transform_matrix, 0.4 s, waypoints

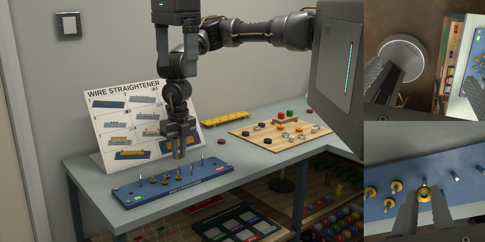R 492 -264 86, 0 0 -100, -79 -62 0, 18. L 457 107 443, 0 0 -100, 50 -87 0, 110. Base. Camera 396 734 554, 8 -94 -33, -100 -7 -3
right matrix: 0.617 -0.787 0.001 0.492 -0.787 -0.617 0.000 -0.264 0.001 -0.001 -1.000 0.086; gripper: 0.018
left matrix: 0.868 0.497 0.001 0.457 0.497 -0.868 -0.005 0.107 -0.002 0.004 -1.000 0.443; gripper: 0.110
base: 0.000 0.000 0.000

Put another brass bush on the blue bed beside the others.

right matrix: 0.617 -0.787 0.001 0.490 -0.787 -0.617 0.000 -0.262 0.001 -0.001 -1.000 0.070; gripper: 0.010
left matrix: 0.868 0.497 0.000 0.457 0.497 -0.868 -0.005 0.107 -0.002 0.004 -1.000 0.443
